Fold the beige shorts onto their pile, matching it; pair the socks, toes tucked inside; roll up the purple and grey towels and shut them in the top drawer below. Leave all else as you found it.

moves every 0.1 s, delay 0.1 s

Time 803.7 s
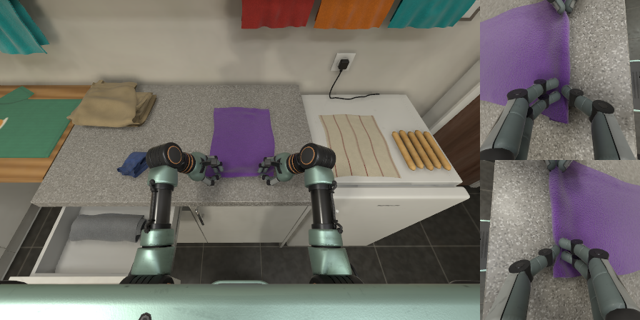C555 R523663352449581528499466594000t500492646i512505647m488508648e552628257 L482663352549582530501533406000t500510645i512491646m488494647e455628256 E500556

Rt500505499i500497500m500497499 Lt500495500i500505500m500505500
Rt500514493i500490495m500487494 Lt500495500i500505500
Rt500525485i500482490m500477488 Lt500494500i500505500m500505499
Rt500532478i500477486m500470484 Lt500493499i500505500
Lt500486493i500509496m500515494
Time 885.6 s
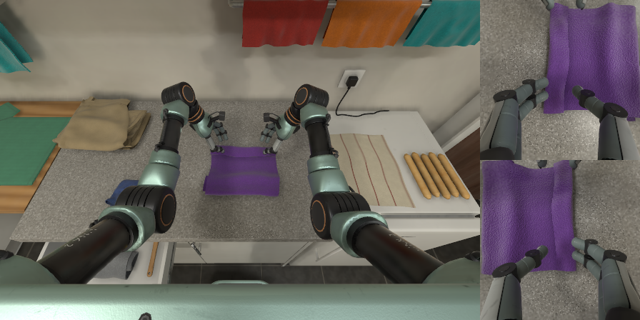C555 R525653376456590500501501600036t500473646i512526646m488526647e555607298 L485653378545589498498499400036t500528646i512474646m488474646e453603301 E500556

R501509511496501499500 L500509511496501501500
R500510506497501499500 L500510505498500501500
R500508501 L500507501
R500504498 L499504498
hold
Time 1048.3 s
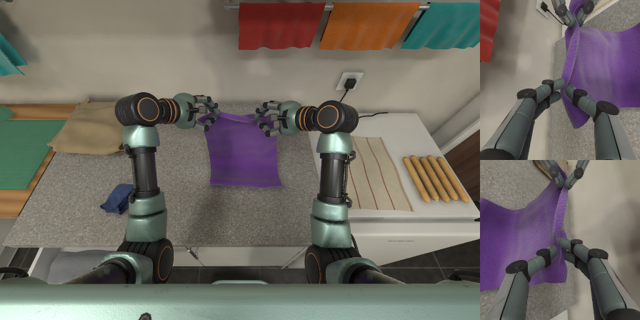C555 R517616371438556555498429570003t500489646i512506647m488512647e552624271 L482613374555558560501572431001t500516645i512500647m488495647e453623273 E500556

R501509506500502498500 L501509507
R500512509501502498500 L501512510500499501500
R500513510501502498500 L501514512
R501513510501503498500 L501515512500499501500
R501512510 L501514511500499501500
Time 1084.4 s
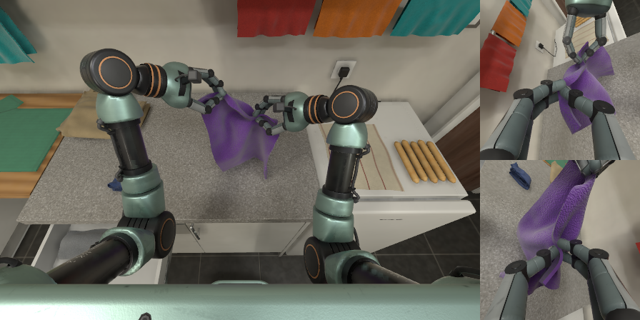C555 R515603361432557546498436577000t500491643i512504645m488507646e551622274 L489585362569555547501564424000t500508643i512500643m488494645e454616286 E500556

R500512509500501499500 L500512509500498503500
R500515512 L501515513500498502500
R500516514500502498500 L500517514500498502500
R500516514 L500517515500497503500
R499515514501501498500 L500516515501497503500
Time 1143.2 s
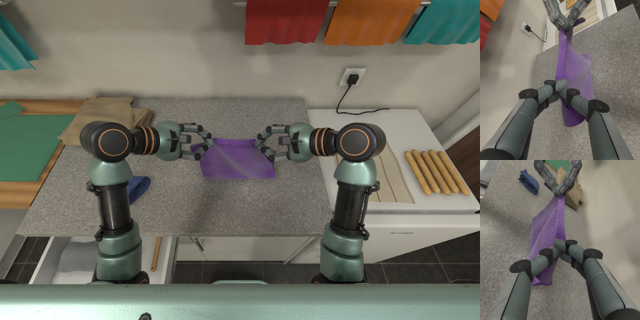C555 R517610344429556543498438579000t500493646i512498645m488507647e554628258 L480610345565560547501562421000t500506646i512503645m488493647e442628258 E500556

hold
hold
hold
hold
hold
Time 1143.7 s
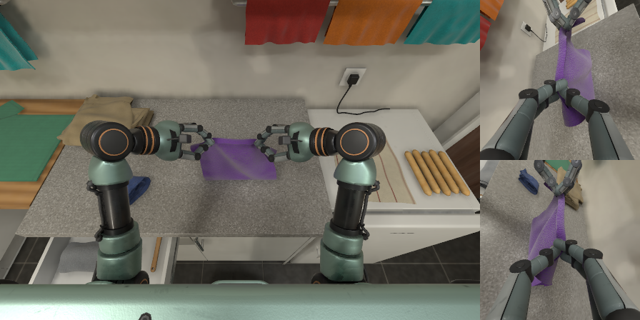C555 R517610344429556543498438579000t500493646i512498645m488507647e554628258 L480610345565560547501562421000t500506646i512503645m488493647e442628258 E500556

hold
hold
hold
hold
hold
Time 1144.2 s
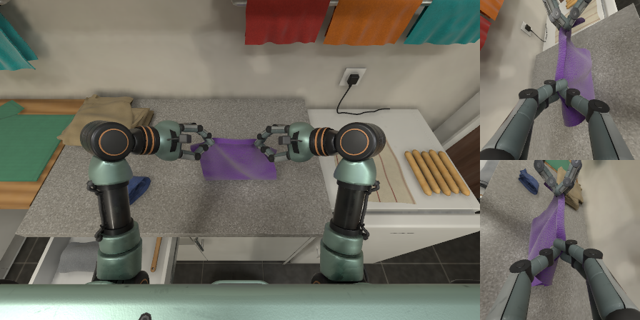C555 R517610344429556543498438579000t500493646i512498645m488507647e554628258 L480610345565560547501562421000t500506646i512503645m488493647e442628258 E500556

hold
hold
hold
R501497501 L501497501
R501494503 L501494503
R502492506500501499500 L502492505
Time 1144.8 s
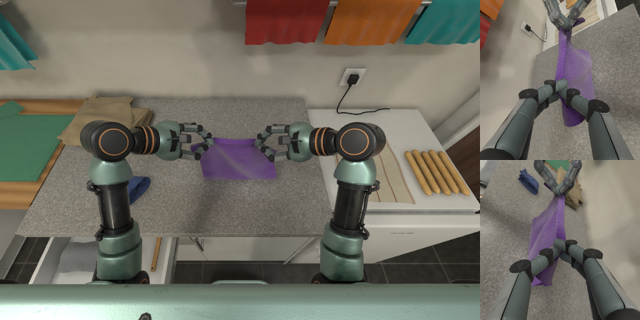C555 R517610344429556543498438579000t500493646i512498645m488507647e554628259 L480610345565560547501562421000t500506646i512503645m488493647e442628259 E500556

R502490508 L503491506500499501500
R502489509500501499500 L503490507
R503489508500501498500 L503489507500500501500
R503489508500502498500 L503490507500500501500
R502489509500502498500 L502490508
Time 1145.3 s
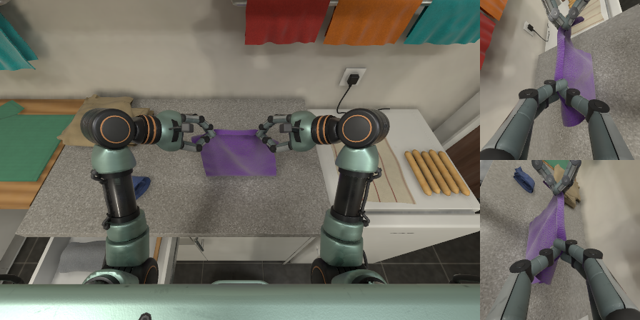C555 R518604349432558544499439579000t500493646i512498645m488507647e554626267 L482605349564561547500561421000t500506646i512503645m488493647e447626266 E500556

R501489509500502498500 L502490508500499501500
R502489509500502498500 L502490508
R502490508500502498500 L503490508
R503489508501502498500 L503490508500499501500
R502489508501502498500 L503490508
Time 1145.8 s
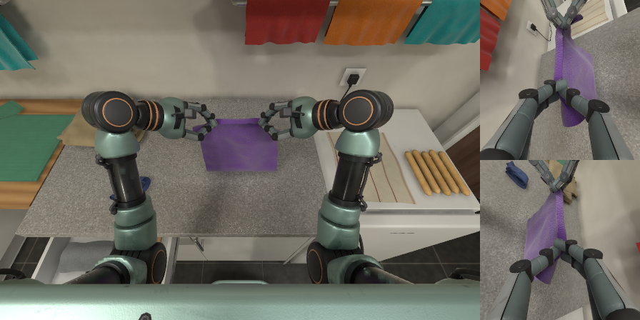C555 R519600354435561546499439579000t500493646i512498645m488507647e552623274 L483601354563561548500561421000t500506646i512503645m488493647e451623273 E500556

R502489508501502498500m500486493 L503490509
R502491509 L502493510501500501500
R501494511500501499500 L501495511
R501498512500502498500 L501498511500499501500
R500503511 L500502511500498501500
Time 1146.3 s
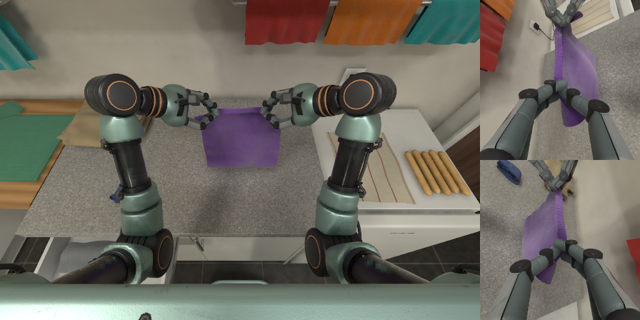C555 R520596360438562548500438579000t500493646i512498645m488507647e551620280 L484597360561562549500562421000t500506646i512503645m488493647e453620279 E500556

R500506510501501498500 L500506510500498501500
R500507510 L500507510500499502500
R500507509500501499500 L501507509
R501508509500502499500 L501508509501499501500
R500509509 L500509509
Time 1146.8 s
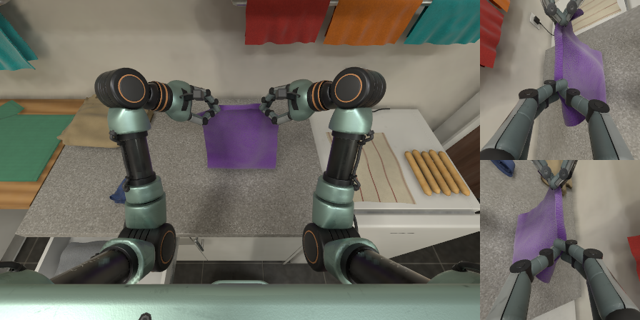C555 R520600366441564549499438579000t500493646i512498645m488507647e551619281 L484601366559564549500561421000t500506646i512503645m488493647e454619280 E500556

R500509508500501499500 L499509508500499501500
R500509508500501498500 L500508509500499501500
R500508509 L500508509500499501500
R500509509 L500509509500499501500
R500509508500501499500 L500510508500499501500
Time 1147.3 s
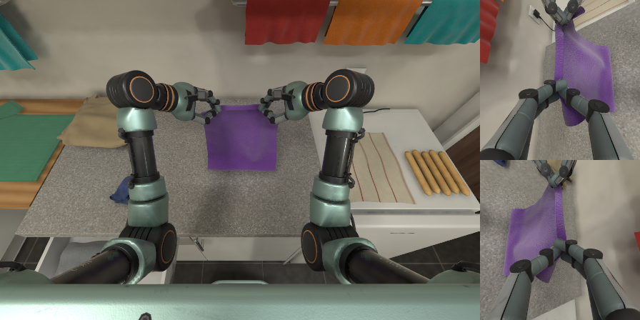C555 R520605371443565550499438579000t500493646i512498645m488507647e551619281 L484606371557565550500561421000t500506646i512503645m488493647e454619280 E500556

R500509507 L500509507501499501500
R500509507 L500509507501499501500
R500510508501501499500 L500510507
R500510508 L500510508500499501500
R500510507 L500510507
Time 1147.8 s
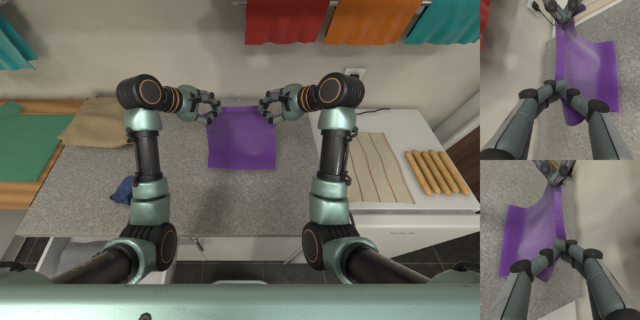C555 R520611376445566551500438579000t500493646i512498645m488507647e550619281 L484612376555565551500562421000t500506646i512503645m488493647e454619280 E500556

R500509506 L500509507
R500508505500501499500 L500508505
R500505503 L500505503
R500502501
L500500499
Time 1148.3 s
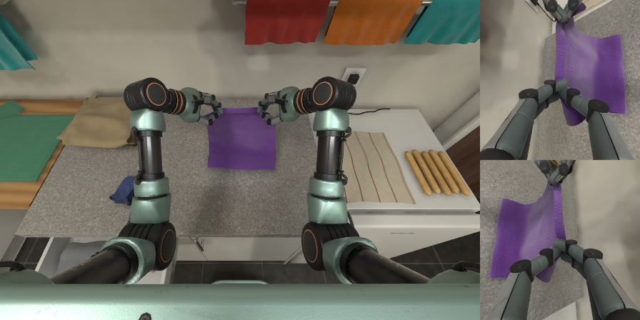C555 R520615379446566552500438579000t500493646i512498645m488507647e550619281 L484616379555566552500562421000t500506646i512503645m488493647e454619280 E500556

hold
hold
hold
hold
hold
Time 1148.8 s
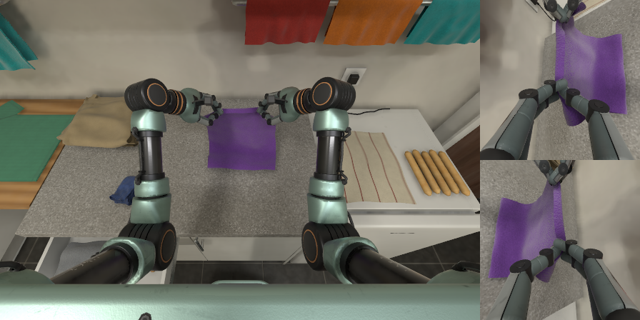C555 R520615379446566552500438579000t500493646i512498645m488507647e550619281 L484616379555566552500562421000t500506646i512503645m488493647e454619280 E500556

hold
L500499499500500501500
hold
R500498497 L500497497500500500500
R500496495 L500495495
R500493492500499501500 L500493493
R500491490 L500491490
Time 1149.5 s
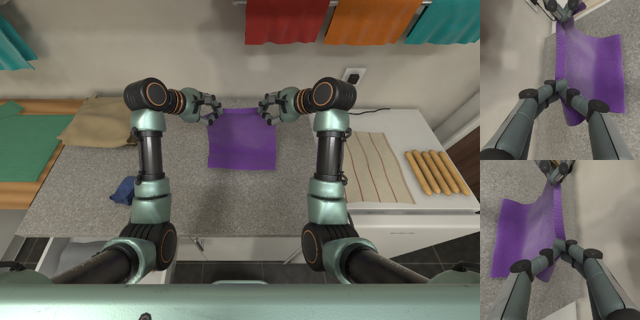C555 R520614378445566552500438579000t500493646i512498645m488507647e550619281 L484615378554566552500562421000t500506646i512503645m488493647e455619280 E500556

R500491489 L500489489500501499500
R500490489500499501500 L500489489
R500489490 L499489490
R500489490499499501500 L500490490500500499500
R500489490500499501500 L500490490500501499500
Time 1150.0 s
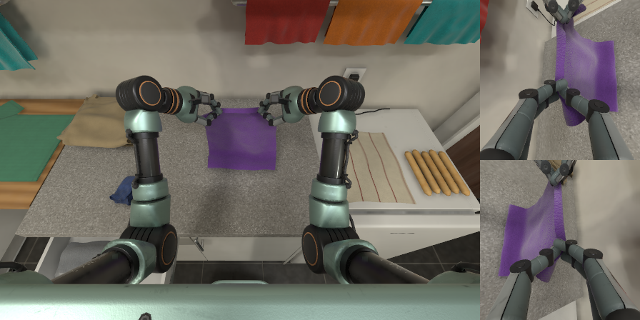C555 R520609373444565551500439579000t500493646i512498645m488507647e550620280 L484610373556565551500562421000t500506646i512503645m488493647e455620279 E500556

R500489490500499501500 L500490490500501499500
R500488490500499501500 L500489490
R500488491500499501500 L500490491500501499500
R500487492 L500490492
R500487493 L500491492
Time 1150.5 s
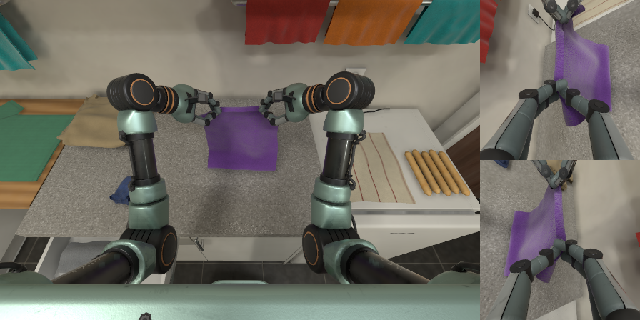C555 R520603368442564550499438579000t500493646i512498645m488507647e551619281 L484605368557565550500562421000t500506646i512503645m488493647e454620279 E500556

R499487494 L500491492500501499500
R499487494500500501500 L500492492
R499486494500499501500 L500491493
R500486494 L501491493500501499500
R501488495 L501493495
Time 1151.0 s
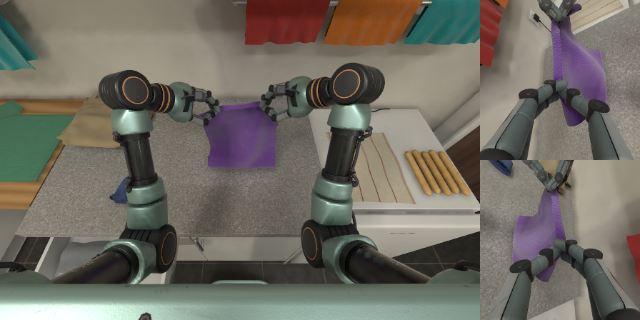C555 R520597366441564549499438579000t500493646i512498645m488507647e550618283 L484601365559564550500561421000t500506646i512503645m488493647e454620280 E500556

R500492498 L500496498
R499498502 L500500502
R499503506 L500505506500499500500
R500507509 L500507509500499501500
R501508510501501499500 L500508509
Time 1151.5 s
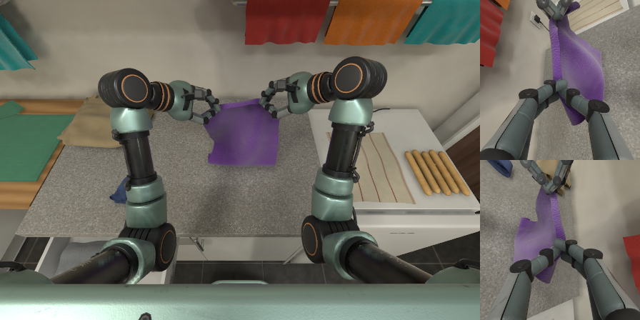C555 R520597368441564549499439579000t500493646i512498645m488507647e551617285 L484602367558564550500561421000t500506646i512503645m488493647e454619280 E500556

R501508509 L501507509500499501500
R500508508500501499500 L500508508
R500508508500501499500 L500508508501499501500
R500508508 L500509508
R500509508500501499500 L500509508500499501500
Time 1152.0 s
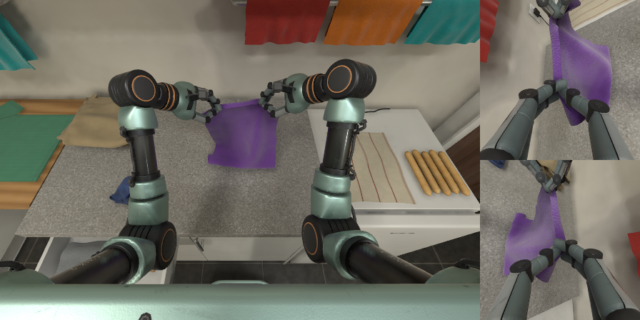C555 R520602373443565550499438579000t500493646i512498645m488507647e551617285 L484607372557565551500562421000t500506646i512503645m488493647e454619281 E500556

R500509507500501499500 L500509508500499501500
R500509508 L500509508500499501500
R500509507501501499500 L500509507
R500509507 L500508507500499501500
R500509507500501499500 L500509507
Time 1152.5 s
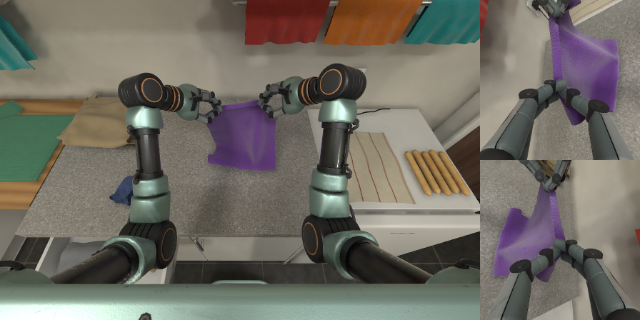C555 R520607378444565551500438578000t500493646i512498645m488507647e550617284 L484612377555566551500561421000t500506646i512503645m488493647e454619281 E500556

R500508506 L500508506
R500505504 L500506504
R500503502 L500502502501499501500
L500500499
L500499498500500500500
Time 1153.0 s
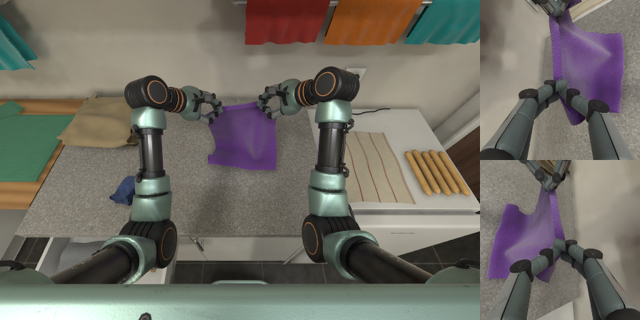C555 R520610380445566551500438579000t500493646i512498645m488507647e551617285 L484615379554566552500562421000t500506646i512503645m488493647e455619281 E500556

hold
L500499499
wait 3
R500499498
hold
R500498497 L500498498
